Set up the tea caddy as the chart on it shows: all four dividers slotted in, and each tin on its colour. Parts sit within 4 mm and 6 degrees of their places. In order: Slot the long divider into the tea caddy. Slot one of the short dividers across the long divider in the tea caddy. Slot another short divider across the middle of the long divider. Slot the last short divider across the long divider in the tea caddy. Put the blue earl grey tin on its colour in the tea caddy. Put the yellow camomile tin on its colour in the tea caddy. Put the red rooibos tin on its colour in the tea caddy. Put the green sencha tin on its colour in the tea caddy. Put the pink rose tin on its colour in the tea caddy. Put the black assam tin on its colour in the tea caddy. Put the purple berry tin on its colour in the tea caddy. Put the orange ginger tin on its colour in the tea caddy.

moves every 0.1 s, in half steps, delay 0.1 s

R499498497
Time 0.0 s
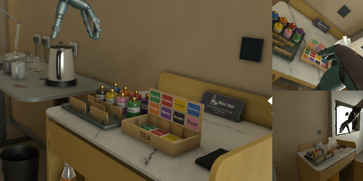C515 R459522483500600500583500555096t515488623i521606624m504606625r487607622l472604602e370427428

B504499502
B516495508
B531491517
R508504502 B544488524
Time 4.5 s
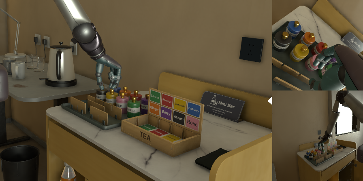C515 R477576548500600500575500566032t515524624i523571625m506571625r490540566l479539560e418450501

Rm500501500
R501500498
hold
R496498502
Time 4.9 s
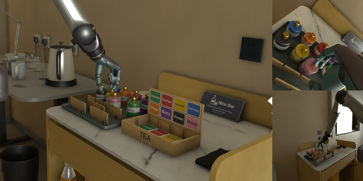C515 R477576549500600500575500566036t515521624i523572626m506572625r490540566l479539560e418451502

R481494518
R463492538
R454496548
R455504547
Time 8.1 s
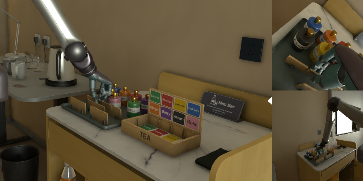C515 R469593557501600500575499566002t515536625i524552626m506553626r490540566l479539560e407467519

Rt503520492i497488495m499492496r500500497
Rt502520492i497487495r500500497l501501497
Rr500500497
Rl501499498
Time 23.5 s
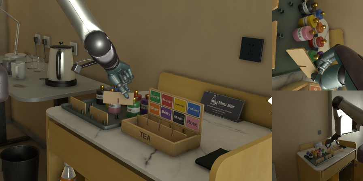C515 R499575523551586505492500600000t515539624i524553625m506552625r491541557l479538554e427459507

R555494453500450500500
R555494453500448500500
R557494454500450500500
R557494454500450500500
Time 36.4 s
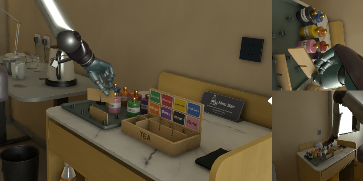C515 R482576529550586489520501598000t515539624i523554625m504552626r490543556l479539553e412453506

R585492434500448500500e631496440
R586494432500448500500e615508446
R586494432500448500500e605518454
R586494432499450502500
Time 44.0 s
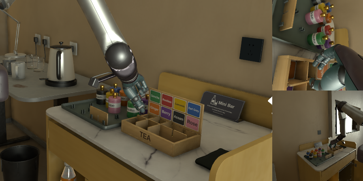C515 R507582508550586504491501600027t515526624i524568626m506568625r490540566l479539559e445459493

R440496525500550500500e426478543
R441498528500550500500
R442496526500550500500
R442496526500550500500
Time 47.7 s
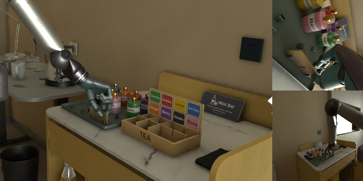C515 R477593521533587463575500566001t515537624i524552626m506553625r490540566l479539559e388476525

Rr500500497
Rr500500497l501500497
Ri495487495r500500497
Rr500500497l500500498
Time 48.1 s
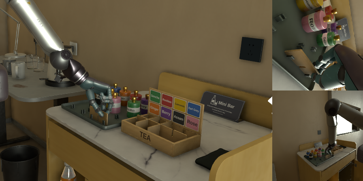C515 R477593521533587463575500566000t515539624i526552626m505553625r490540562l479539556e388476525

Rr500501497l500500498
Rl501499500
Ri497489496
Rr500500499
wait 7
R499476497
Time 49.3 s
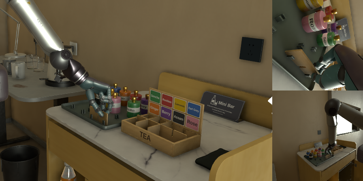C515 R477593521533587463575500566000t515539624i524553626m505553625r491540558l480538554e389476525

R501454496500498500500
R504438493500488500500
R512438489500476500500
R528444480500464500500
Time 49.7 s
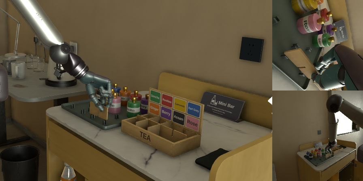C515 R477587521534587464573500569000t515539624i524552626m505553625r491540558l480538554e388471522

R542450473500456500500
R555458464500452500500
R561466459502450501500
R565476456502450501500
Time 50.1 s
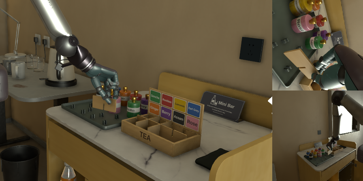C515 R484579517542586472555501584000t515539624i524552626m505553625r491540558l480538554e405457512

R566482455502450501500
R567486456502450501500e617482414
R570490455502450501500
R570492455502450501500
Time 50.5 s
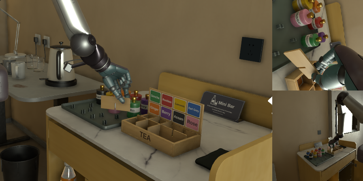C515 R496576511548587484530501595000t515539624i524552626m505553625r491540558l480538554e426450498

R570492452500450500500
R570492452500450500500
R570492452500450500500
R568494451499450502500
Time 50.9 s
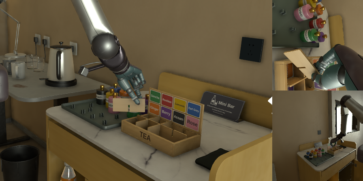C515 R509575504550586500500500600000t515539624i524552626m505553625r491540558l480538554e444452484

R568496451499448502500
R569494450499448502500
R570494452499450502500
R570494452499450502500
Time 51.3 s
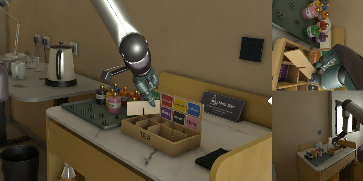C515 R519574499548587512475501597000t515539624i524552626m505553625r491540558l480538554e452456480

R570496452500450500500
R571496454500450500500
R570498455500452500500
R562500460500456500500
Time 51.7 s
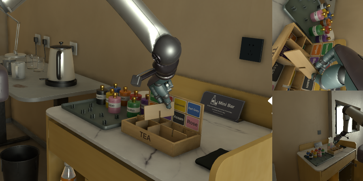C515 R530574492543587524450501587000t515539624i524552626m505553625r491540558l480538554e462465475

R551504466500464500500
R533512476500476500500
R516518487
R503520495
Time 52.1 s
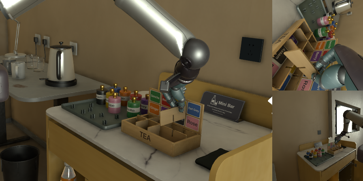C515 R538575487537587532434501576000t515539624i524552626m505553625r491540558l480538554e471475470

R500520500
R498516499
R498512499
hold
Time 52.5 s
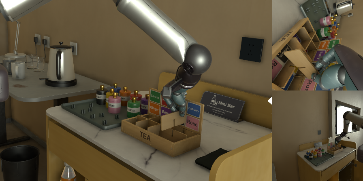C515 R538578487537587532434501575000t515539624i524552626m505553625r491540558l480538554e472478470

hold
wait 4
R496498502
hold
hold
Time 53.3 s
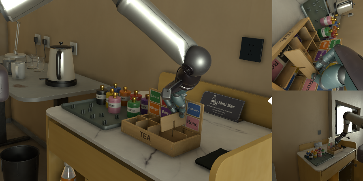C515 R538579487537587532434501575000t515539624i524552626m505553625r491540558l480538554e472479470

hold
hold
R502504501503498509500
R506510502508498517500
R506514502
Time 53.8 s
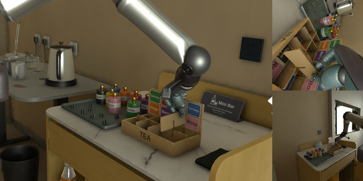C515 R538579488535588533433499575000t515539624i524552626m505553625r491540558l480538554e474481469

R504516501505498511500
R499516502
R497516501
R497514501
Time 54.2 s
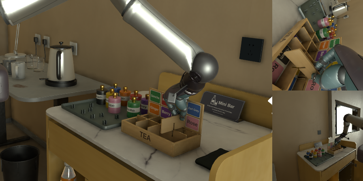C515 R539582488529589536433492574000t515539624i524552626m505553625r491540558l480538554e476485468

R498510499
R498510499
R498508499
hold
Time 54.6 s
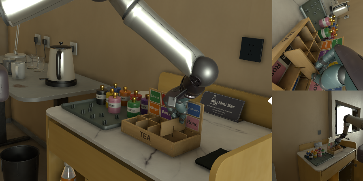C515 R539584488529589536433492574000t515539624i524552626m505553625r491540558l480538554e476486467

hold
hold
hold
R497508501
R498518499
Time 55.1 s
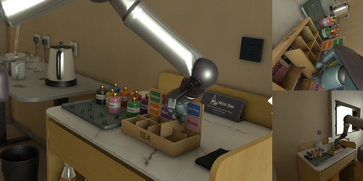C515 R539585488529589536433492574000t515539624i524552626m505553625r491540558l480538554e477487467

R498530499
R500534500
R498532499
R497526501
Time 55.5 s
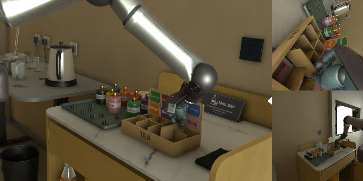C515 R539589488529589536433492574000t515539624i524552626m505553625r491540558l480538554e478491467

hold
hold
hold
hold
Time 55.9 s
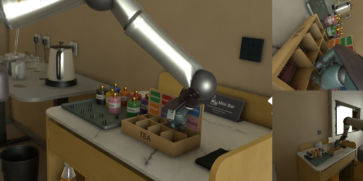C515 R539592488529589536433492574000t515539624i524552626m505553625r491540558l480538554e478492467

R498498499t502516494i498492497m500494497l499500500
R498496499t501505498i499497499m500498499l499500500
R498494499t500499500i500501500m500501500l501500500
R498488499t500497500i500504501m500503500l501500500
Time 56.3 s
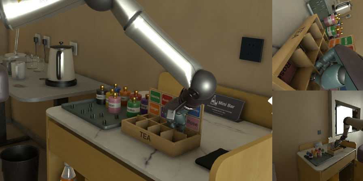C515 R539592488529589536433492574001t514538624i524553627m505554625r490540558l479538554e478492467

R496462499t500495500i499505500m500505500
R489432502t500484500i499515498m500516500r500500502l500500503
R471404507t501488500i500515499m500513500r500501505
R452396511i500511499m501509500
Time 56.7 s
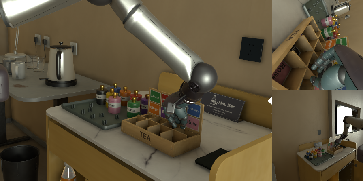C515 R538586488529589536433492574020t514528624i523562626m505564625r491540559l479538555e477489468

R437418516r500500504l500500502
R434452516r500499503
R449480512500500500500i501500500r499500502
Rr499500502l500501501
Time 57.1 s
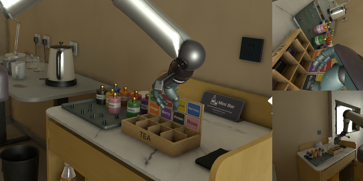C515 R529574490530588536433493574031t515524624i523569625m506569625r491540564l479538558e470475471

hold
Rr500500501l500501501
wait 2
Rt500500501i500502501m500499500
Rt499492502i498511502m499492496
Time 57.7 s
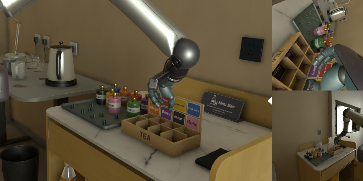C515 R527573491530588536433493574031t515524624i524570626m506569625r490540566l478539559e468472472

Rt500479502i497523502m499481479
Rt500471500i494527499m500476460
Rt501472497i495524496m501484458
Ri494514496m501494476
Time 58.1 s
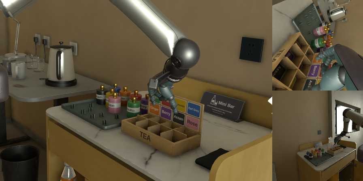C515 R527573491530589536433492574056t515500626i520595627m505546594r490540566l478539559e468472472

Rt500492498m501498491
Rm500500495
hold
R490498512t500511502i500489502
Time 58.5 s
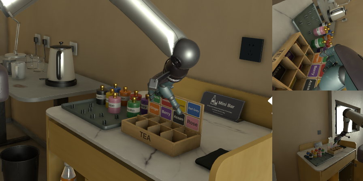C515 R527573491530589536433492574072t515488623i515606624m506543576r490540566l478539559e468472472

R476498537
R455498568499500497500t500514501i500487501
R437498595t500510500i500489500
R424496615499502497500t500508499i500490499
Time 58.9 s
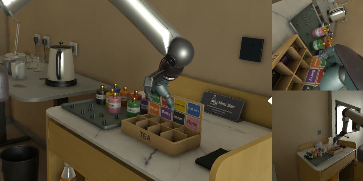C515 R523573497530588536433493574051t515501625i515592626m506543574r490540566l478539559e466470475

R420496625499502497500t500509500i500489500
R420496629499500497500t500510500i500488500
R424498630498500496500t500511500i500495500
R429498633t500509500i500495500
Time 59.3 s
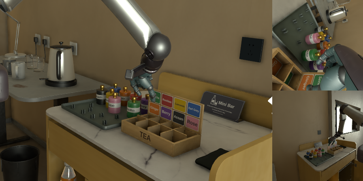C515 R510573519532588535433495574031t515514625i515577625m506543574r490540566l478539559e455463486

R436496637501500496500t500500499i500496500
R440498638501500496500t500506499i501487498m500500498r500500498l501500499
R444496640t500502500i500497500m500501500r500499500l501500500
R445496641499500497500t501511498i501492498m500500498r500500498l500500499
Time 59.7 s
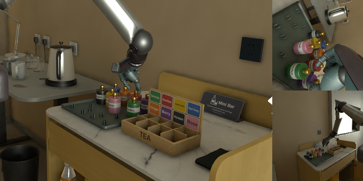C515 R501573539534588535433496574022t515519624i516569625m506543573r490540565l479539559e448461492

R447496642499500497500t499499500i499506501m500500501r500500501l500500501
R450496642499502497500t499498500
R450496642501502496500i499506501
R450498642501500496500
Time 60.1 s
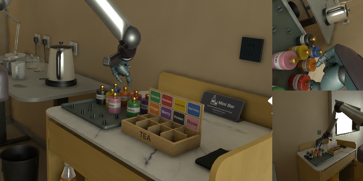C515 R493573562535587534433498575022t515521624i515573625m506543574r490540566l479539559e441462500

R450500642501500496500
R455504631
R460514612499500497500
R469516580
